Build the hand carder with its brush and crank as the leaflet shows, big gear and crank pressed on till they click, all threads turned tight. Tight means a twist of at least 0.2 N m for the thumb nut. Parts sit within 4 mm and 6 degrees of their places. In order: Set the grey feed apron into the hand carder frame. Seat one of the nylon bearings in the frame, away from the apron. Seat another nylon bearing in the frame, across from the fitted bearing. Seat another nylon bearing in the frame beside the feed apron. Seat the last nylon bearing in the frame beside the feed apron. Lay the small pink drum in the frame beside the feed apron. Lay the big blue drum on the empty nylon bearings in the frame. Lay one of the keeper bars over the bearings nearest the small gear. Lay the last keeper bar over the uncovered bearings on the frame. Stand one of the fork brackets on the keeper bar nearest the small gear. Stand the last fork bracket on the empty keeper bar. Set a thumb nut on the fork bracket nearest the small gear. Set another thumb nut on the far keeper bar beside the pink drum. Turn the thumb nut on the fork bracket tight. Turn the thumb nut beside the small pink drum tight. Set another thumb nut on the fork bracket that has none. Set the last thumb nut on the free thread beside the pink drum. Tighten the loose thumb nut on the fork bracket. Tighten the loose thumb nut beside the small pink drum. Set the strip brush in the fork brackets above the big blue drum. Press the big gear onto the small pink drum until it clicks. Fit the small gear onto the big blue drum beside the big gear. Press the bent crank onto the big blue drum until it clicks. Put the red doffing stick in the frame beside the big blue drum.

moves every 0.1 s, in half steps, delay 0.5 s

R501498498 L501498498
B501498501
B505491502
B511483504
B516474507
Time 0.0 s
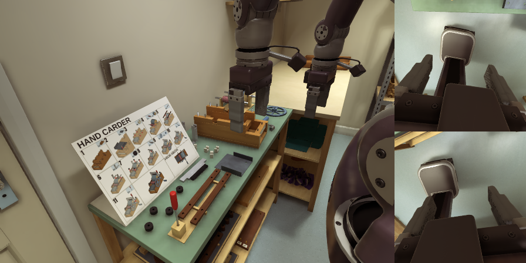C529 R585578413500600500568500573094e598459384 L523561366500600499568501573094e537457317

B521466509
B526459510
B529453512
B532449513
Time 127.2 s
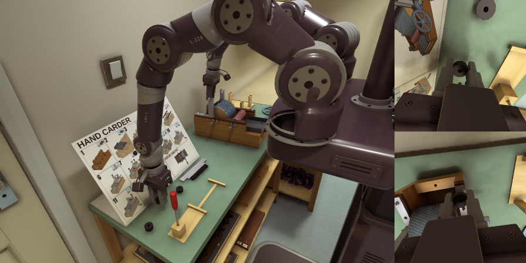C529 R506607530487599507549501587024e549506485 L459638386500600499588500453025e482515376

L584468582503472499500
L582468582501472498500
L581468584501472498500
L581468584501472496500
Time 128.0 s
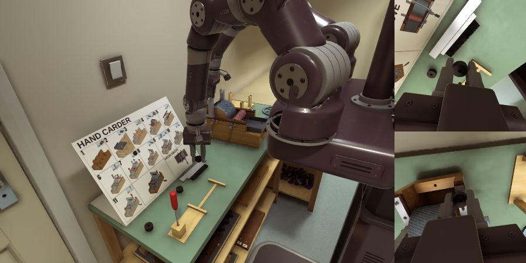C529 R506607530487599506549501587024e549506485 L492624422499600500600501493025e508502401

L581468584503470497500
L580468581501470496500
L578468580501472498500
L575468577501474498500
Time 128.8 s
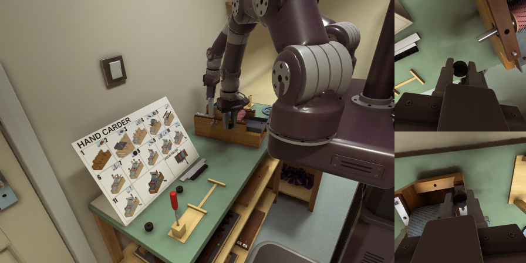C529 R506607530487599506549501587024e549506485 L525611458500600500593500536025e533500415

hold
L501498498502500501500
hold
hold
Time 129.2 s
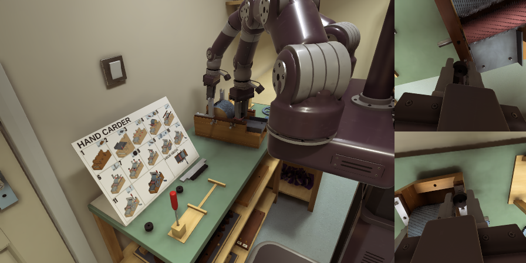C529 R506607530487599506549501587024e549506485 L538608472500600500587500550025e541504420

R500500494501466498500 L506502491500466500500
R501504492503434497500 L510506487500432500500
R502506494503420497500 L508508490500420500500
R501506496501424498500 L504508495500424500500
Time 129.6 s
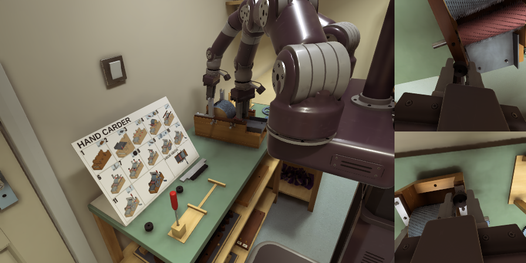C529 R506607530487599506549501587024e549506485 L539609473500600500586500551025e541506421

R499506497498452499500 L501506498500452500500
R499504497500486500500 L499504497
R499502497502508501500 L497502497502508501500
R497500497502520501500 L496502499502522501500
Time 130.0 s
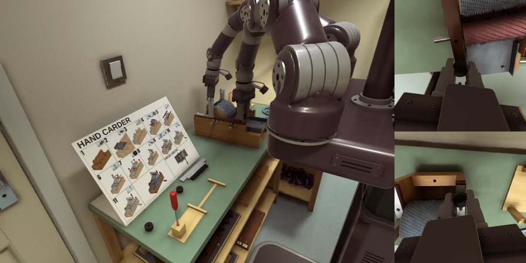C529 R506607529487599504527499596024e549507486 L540610472500600500571500571025e542505420

R496500499500526500500 L497500501500526500500
R496502500500526500500 L499500502500526500500
R499502502500526500500 L502502501500526500500
R503502499500526500500 L503500497500526500500
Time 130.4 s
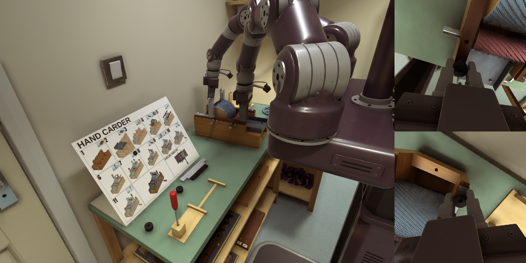C529 R506609530487599499491499600024e549510487 L541612472500600500541501591025e542507421

R503500497502526501500 L501500496499526502500
R502500494502528501500 L501502496499528502500
R502500494501538503500 L501502496500538500500
R501500496499548502500 L501500496500546500500
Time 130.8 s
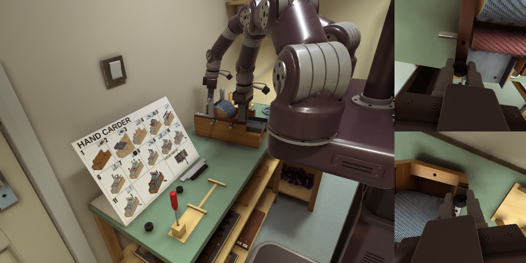C529 R505609530487599502508499600024e549510487 L540612472500600500556500583025e542508421

R501500496500552500500 L501500496500550500500
R501500496500548500500 L500500496500548500500
R500500496500530500500 L500500496500532500500
hold
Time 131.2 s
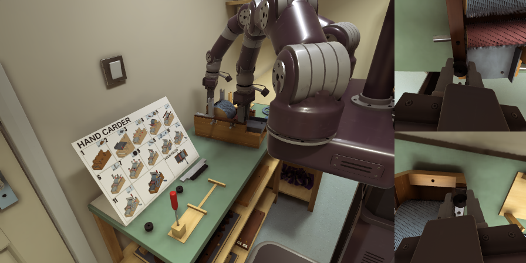C529 R505610530487599505528498596024e548510486 L540613472499600499572501570025e542508421

hold
hold
R501500496500500500510 L501500496500500500510
R501500496500500500504
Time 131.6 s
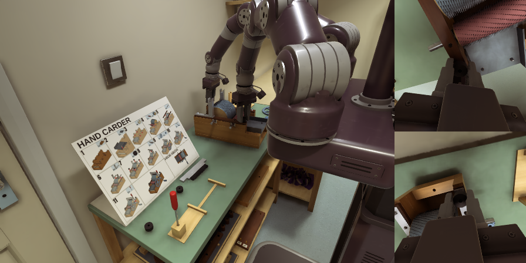C529 R505611530490599509560499580023e547509485 L540613472499600500592501540025e542508421

R492500503 L497500507
R479498515 L490500524
R476500516 L488500525
R485500505 L489498513500498500492
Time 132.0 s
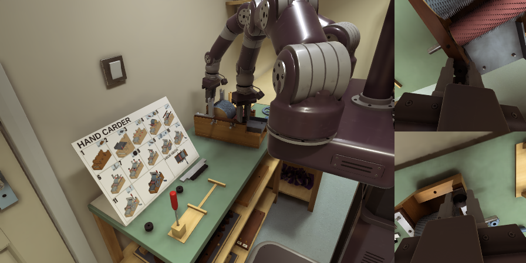C529 R505611530490599510564499577023e547509485 L540613472499600500594501535025e542508421

R503498488 L495498490
R518494475 L508498469502500501500
R531496465 L514498454
R535496460 L514498448
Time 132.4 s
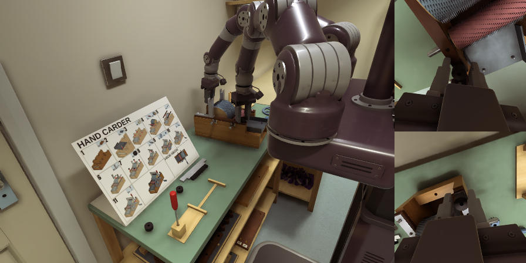C529 R503611531490599510564499577027e546512485 L539614475499600500594501535035e542510422

R528496472 L514498460
R519498490 L514498480
R505496510 L509498506
R487498523 L498498527
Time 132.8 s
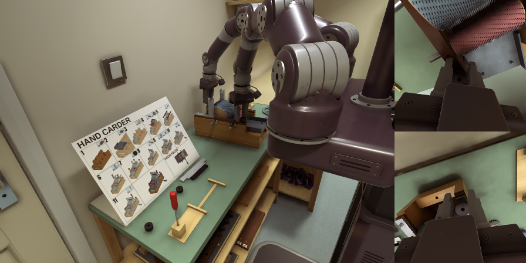C529 R503611531490599510564499577028e546511485 L539614475499600500593501536027e542510422

R472498528 L490498541
R467498530 L489498545
R472498521 L489498534
R481498503 L488498515
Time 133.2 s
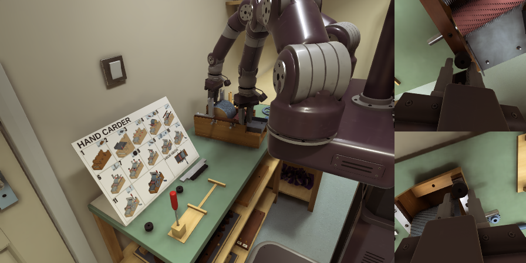C529 R509611527490599510564499577027e548506484 L542614468499600500593501536027e543505420

R498498484 L493498491
R515496472 L502496468
R529496464 L511498455
R534496462 L514498448
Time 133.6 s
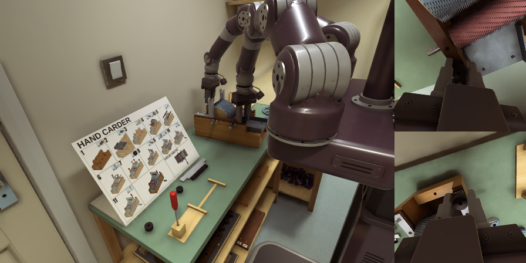C529 R504611532490599509564499577027e547512486 L540614474499600499593501536028e542511423

R530496473 L514498458
R520498488 L514498480
R505498510 L508498507
R487500523 L498498527
